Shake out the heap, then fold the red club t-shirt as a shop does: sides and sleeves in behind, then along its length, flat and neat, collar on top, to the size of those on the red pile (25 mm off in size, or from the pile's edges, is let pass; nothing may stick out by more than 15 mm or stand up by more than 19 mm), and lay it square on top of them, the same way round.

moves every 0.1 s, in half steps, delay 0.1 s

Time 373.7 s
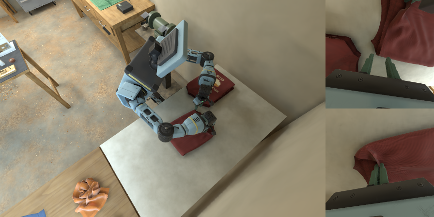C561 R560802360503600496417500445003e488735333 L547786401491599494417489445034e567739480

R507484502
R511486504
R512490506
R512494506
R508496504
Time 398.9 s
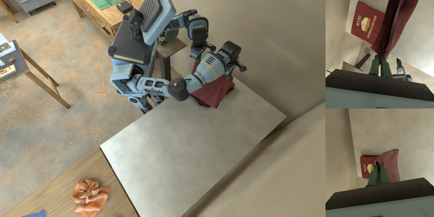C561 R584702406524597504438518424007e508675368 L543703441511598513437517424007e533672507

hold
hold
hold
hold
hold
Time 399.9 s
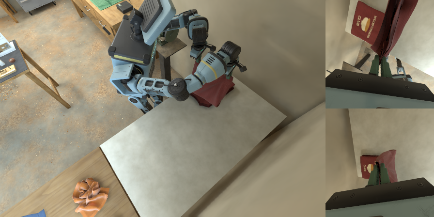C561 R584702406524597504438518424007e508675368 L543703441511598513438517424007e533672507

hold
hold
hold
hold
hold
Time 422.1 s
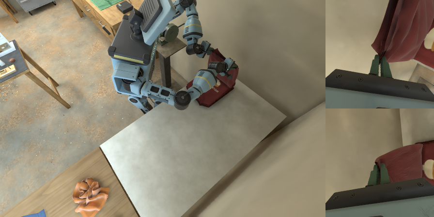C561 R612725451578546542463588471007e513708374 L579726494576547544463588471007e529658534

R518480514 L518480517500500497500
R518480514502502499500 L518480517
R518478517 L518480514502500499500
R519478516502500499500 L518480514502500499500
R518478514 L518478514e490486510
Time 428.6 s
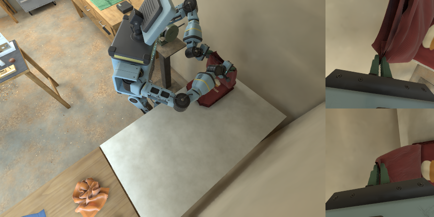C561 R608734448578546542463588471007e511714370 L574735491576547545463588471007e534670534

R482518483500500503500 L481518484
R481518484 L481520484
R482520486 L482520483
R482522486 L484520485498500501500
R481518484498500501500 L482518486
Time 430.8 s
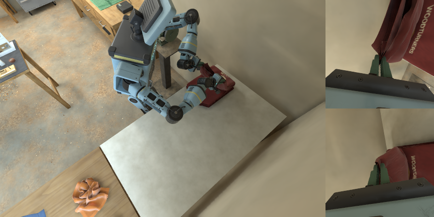C561 R594750437576549541461587469007e500722355 L561750480575550544461587469007e536678516

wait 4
R495504496 L495504496
R490510493 L492510493
R486516488 L488516487
R484518485498502501500 L484518485
R482522486 L481522484e495504466
R482522486 L482522486498500501500e491494462
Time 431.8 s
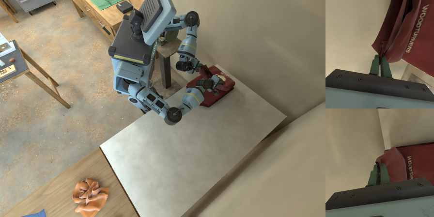C561 R591754434576550541460586469007e497725353 L557754477575550544460587469007e536681511

R484522485 L484520485e493500468
R482524486 L482522486
R483520488 L482524486
R482522486498500501500 L483524488
R483522488 L485522486
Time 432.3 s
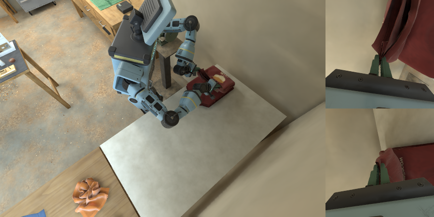C561 R586760430576550540460586469007e493728349 L552761473575551543460586469007e535684504

R485524486 L485524486
R485526486 L485524486498500501500
R483524488498500501500 L485524486
R483524488 L485524486498500501500
R485524486 L483526488
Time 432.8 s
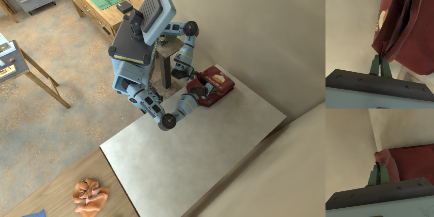C561 R581766427576552540459585468007e488731346 L548767469574551543459586468007e534690499

R485526486498500501500 L486526488498500501500
R486526488 L486528488
R486526488498500501500 L486526488498500501500
R484528489500500503500 L486526488500500503500e492518483
R484526489 L486526488498500501500e492516483
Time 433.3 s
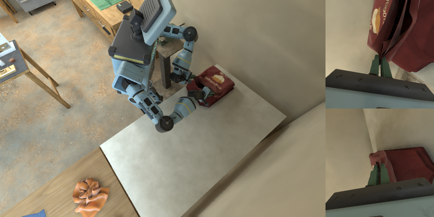C561 R577774423575553539458584467007e484734344 L544774466573553543458585467007e533696495

R486526488498500501500 L486528488498500501500
R486530488 L486528488
R489524488 L486524488
R487526490 L487526490e495532494
R487524490 L487526490
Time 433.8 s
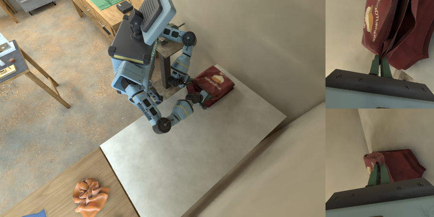C561 R574781420575554539457584466007e480737343 L540781463573554542458584466007e531703491

R490520493 L491522492
R494514495e486518501 L494516495
R496508495 L496508498
R499504498
hold
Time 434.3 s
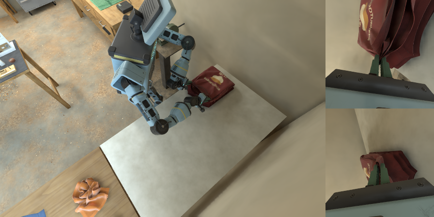C561 R572785419575554538457584466007e477740343 L538786461573554542458584466007e530707489

hold
hold
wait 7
R499504498 L499504498
R497508500e492512503 L498508497
R496512498e488518504 L496514498
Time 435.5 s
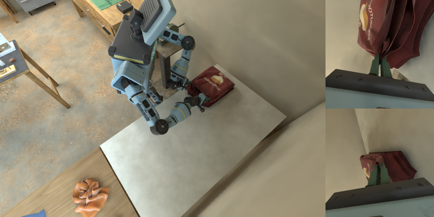C561 R572786419575554538457584466007e476741343 L538787461573554542458584466007e530708489

R495516496e488518504 L495516496498500501500
R496518495e488516504 L495518496
R496518498e488516504 L496518495
R496512498e489514506 L496514495
R496512498e491512504 L498510497
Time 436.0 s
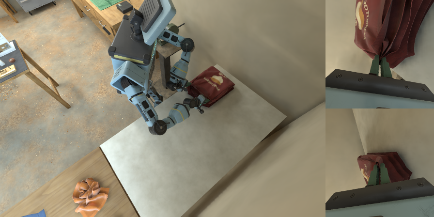C561 R570790418575554538457584466007e473745345 L537791460573554542457584466007e529711488

Re494506502 L500506500
R500504500501500502500
hold
R500502500
hold
hold
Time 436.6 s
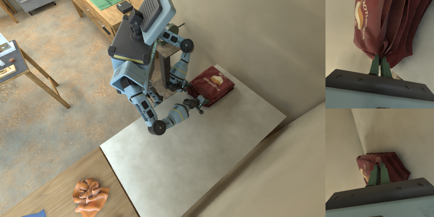C561 R570791418575554539457584467007e472746345 L537791460573554542458584466007e528711488

L500500500500500500500
hold
hold
hold
R500500500500500500513 L501502502498500501513
hold
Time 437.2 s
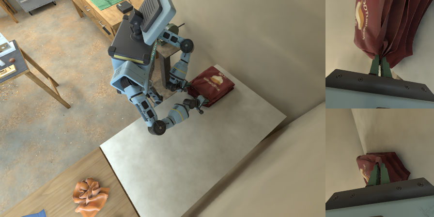C561 R570791418575554539457584467020e472746345 L537791460573554542458584466020e528711488

hold
hold
hold
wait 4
R498498497 L496500498501500502500
R492496493498500501500 L492498493
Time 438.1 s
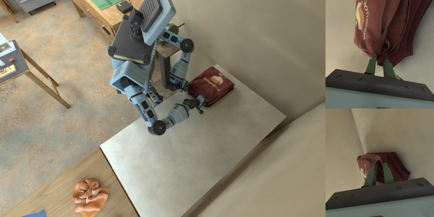C561 R570791417575554539457584467020e472746345 L537791460573554542457584466020e528711488

R489492488 L487494490500502503500
R485488486498498501500 L483490488500502503500
R484488485 L482488486500500503500
R483488488497500502500 L484488485498500504500
R483490488496500505500 L485488486
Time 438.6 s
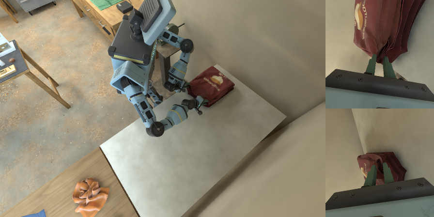C561 R566788414574556538456583465020e470743341 L532789457571557541454582466020e528711486

R483488488 L485488486497500502500
R484488485498500504500 L485486486495500504500
R485488486496500505500 L486486488496500505500
R487484490495500506500 L487484490496500505500
R490482490493500508500 L488482491493500508500
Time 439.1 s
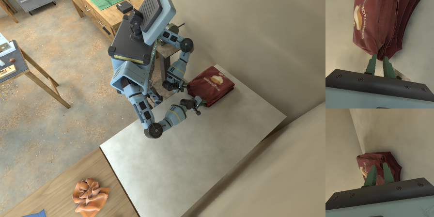C561 R561783410571561536452579462020e468738336 L528784453569561539451579463020e527709485

R491480492492500509500 L491480492492500509500
R491482492492500509500 L490480493493500510500
R491482494493500510500 L492480493493500510500
R492480493493500510500 L492480493492500509500
R495478496492500509500 L494480495493500508500
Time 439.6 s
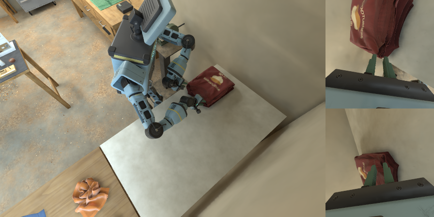C561 R559778409565569532446572457020e470732334 L526779451563569534445571457020e530705489

R495480496493500508500 L495480496494500509500e507480512
R496482498495500506500 L499482498495500506500
R499486498496500505500 L499488498496500505500
hold
L500498500
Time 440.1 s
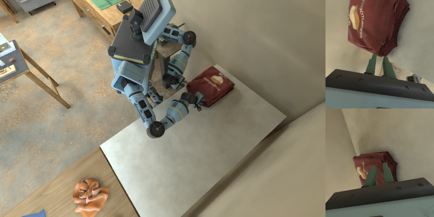C561 R559774408562573529442567454020e473729334 L525775451559574531440566455020e532701492

R500500500
hold
L503498500500498500505
L507486502500498503500e502476503
L514472505498498507513e506452511
L524454505495496514500e511448532
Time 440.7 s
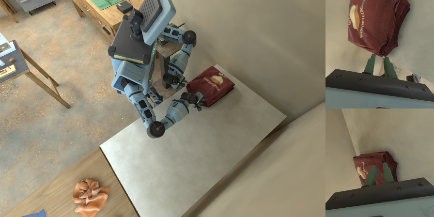C561 R559774408562573529442567454020e473729334 L526773451558575532440566454032e532696493

L532444506494492519510e514444545
L538440507494492519500e512448549
L539442505494494519508e510462550
L541444504494494519500
L546448505494494519506
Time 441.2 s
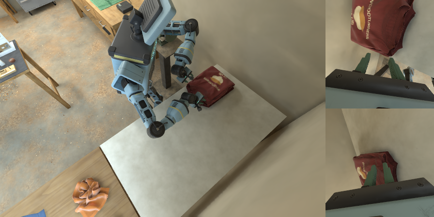C561 R559774408562573529442567454020e473729334 L536758453542585531433552448054e535684506

L551450504496496518500
L554450502498498517506
L556454501496498515500
L556456501496496515506
L558458501496496515500
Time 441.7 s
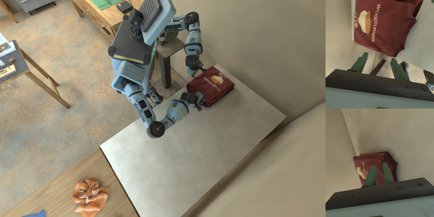C561 R559774408562573529442567454020e473729334 L552743453525592529427538443072e536681514

L560458500496498515505
L560462497496498515500e496490491
L562464496496498515506e496490481
L565466496495498514500e495498474
L566470495497498512505e493504460
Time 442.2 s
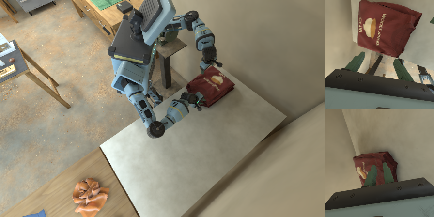C561 R558775408562573529442567454020e473729334 L567734453511596527424526441083e536680510

L562472496498498511500e487502450
L556482495498498511500
L550484497497498510500
L542488496498500507500
L530492497498500504500
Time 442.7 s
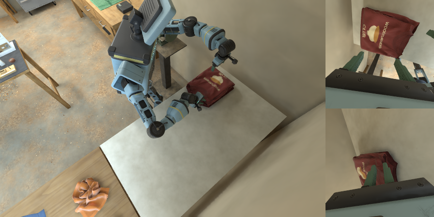C561 R559774408562573529442567454020e473729334 L582728452499597525423515439088e531682494

L514496499500500500503
hold
hold
hold
hold
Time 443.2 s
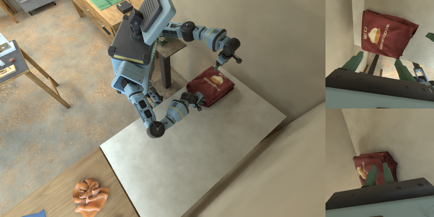C561 R559774408562573529442567454020e473729334 L585727452498597525422514439091e529683490

hold
R505498494507504502500
R512496489514508505504
R520496483522510509500
R524496479528514511500
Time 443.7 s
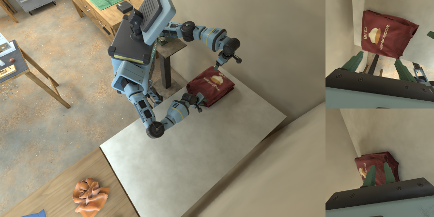C561 R562774405560572534436569466024e472728334 L585727452499597525422515439091e529683490

R529494478530516510500
R530494480530516510505
R530496480531516511500
R530496480533516510500
R531498481532516509500
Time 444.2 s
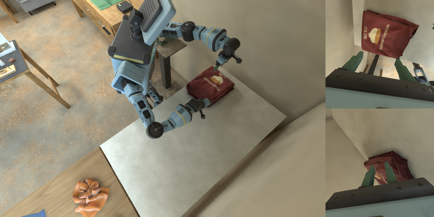C561 R570773399559566546426568498029e471728333 L585727452499597525422515439091e529683490

R531500481530516510500e505502504
R535504483530518510500e509504506
R536508485529520508500
R537516489529520508500
R538518491529520508500
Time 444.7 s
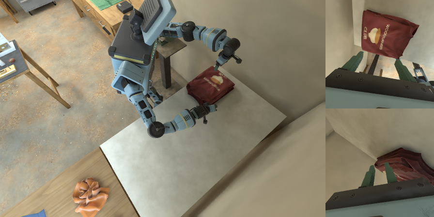C561 R578774396562558552423559526029e474731336 L585727452499597525422515439091e529683490

R540524493529518508500
R542524493529518508500
R542528493529520508500
R544524495529520508500
R543524497528518511500
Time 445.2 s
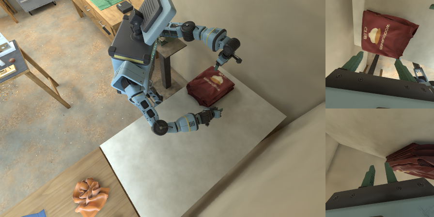C561 R591782394568547556427538557029e478740344 L585727452499597525422515439091e529683490

R546522501528516511500
R548524504531516511500
R552524506531516511500
R554524509530514510500
R553522510530514510500
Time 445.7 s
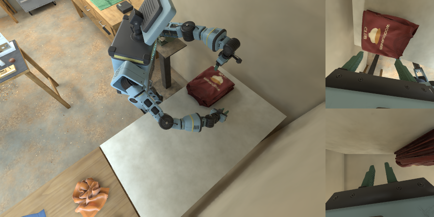C561 R603788395571539559433514572029e489747360 L585727451499597525422515439091e529683490

R543520510524512509500
R530514507516510505500
R517508502508506504500
hold
R502500499500500500500
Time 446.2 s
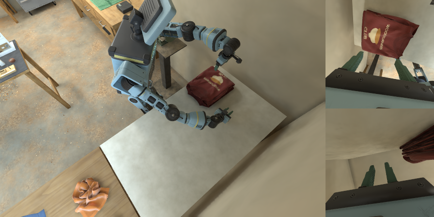C561 R609792397573535559437500578029e497746372 L585727452499597525422515439091e529683490

hold
hold
R492492499492498499500 L494506499500500500497
R482486499485494496500 L486514501500500500493
R469478499479490496500 L477520502499500498500
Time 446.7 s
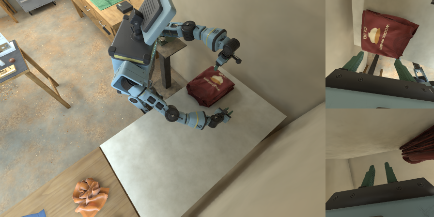C561 R608790397572537558436505576029e494746367 L584729452499597525422515439084e531683493

R461474502474486495500 L470526503498500497495
R458472501469484496500 L465528504498500497500
R460474503469486496500 L465528504498500497496
R461476505471486495500 L467528503498500497500e510500540
R462478506471484495500 L470530503498500497495
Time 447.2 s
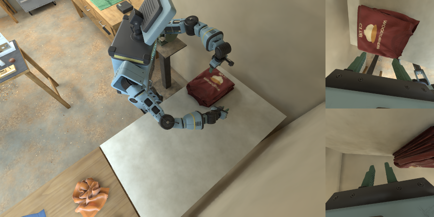C561 R598782397567549555427528563029e486740351 L575736452502597523423516439075e536683508

R466480508469484496500 L470528503
R468480511469484496500 L468530504499500498497
R471482515470482497500 L470528503498502497500
R469486516473480500503 L471528502499502496496
R469486519474480502500 L472528503499500496500
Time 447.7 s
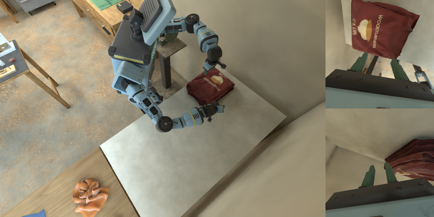C561 R588777401559564550419546537032e485731343 L566745453506598521423518439063e537686514

R469486516474478502500 L472528503499500496497
R469486516472478503500 L472526503
R469488516471478502500 L471528502499500498496
R470490517473480500500 L471528502499502496500
R471492515474480502500 L472528503499502496496
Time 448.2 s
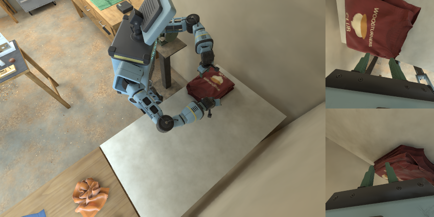C561 R581774405550575543414550511032e487724342 L559751454510597520423520439056e538689518

R471492515472478503500 L472528503499500496500e502504509
R472496516472478503500 L471532505499500496497e500504507
R474500515474478502500 L470532503
R475500514475478504500 L467534503498500497495
R476504515475478506500 L467536503498500497500
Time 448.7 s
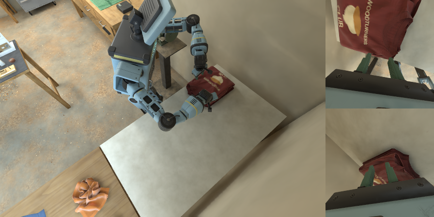C561 R573773409540586532414547480032e491719343 L550760455514597519424522439044e539691520

R480502517475476506500 L467536503499502496496
R482504519475476506500e528478521 L467538503499502496500
R483506520475478506503 L465540504499502496497
R487506522475478506500 L465540504498500497500
R488506521476478505500 L465540504498500497500
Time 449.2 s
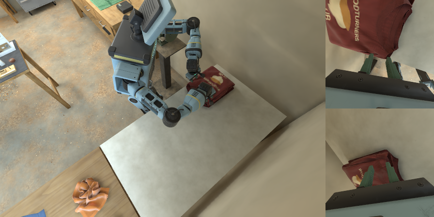C561 R568774416528595516420532449035e498714350 L540772456518597517424525440037e539697521

R490506517481482504500 L470534503498500497500
R494506512485486504500 L478524501498502497500
L488514501
L497504500500500500497
R500500500500500500500
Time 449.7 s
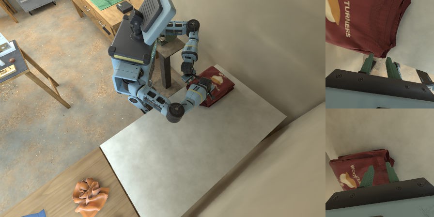C561 R567775418525596510424526440035e502713354 L536776456520597516424525440034e539700520

hold
hold
hold
R502500499501508504500 L501500502502506499500
R503502500502516506500 L501500502503516500500
R504502502503522510500 L502500503504524502500e500488503
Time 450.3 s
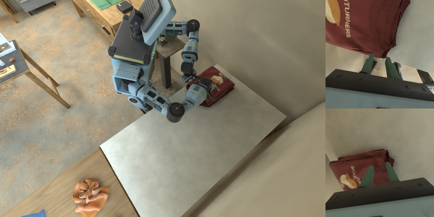C561 R567775418523597509420524445035e503713355 L536776456521597516421526445034e539700520

R504502502502528513497 L504500505504530502500
R505500504504532515500 L504502505504532502500
R505504504504532515500 L504504505502534503500
R507502502504532515500 L505502504504534502500
R507502502504532515500 L504502505504534502497
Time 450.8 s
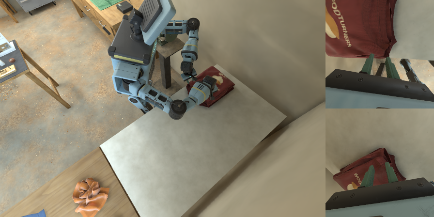C561 R569776418512599508405513471032e506714360 L537776457523596513407526472034e539698522

R505502504504532515500 L504502505504532502500
R504502502504532515500 L505502506504532502500e500488510
R505502504502532513500 L505502506504532502500
R507504502502532513500 L504502505504534502500
R505504504502532513500 L504504505502534503500
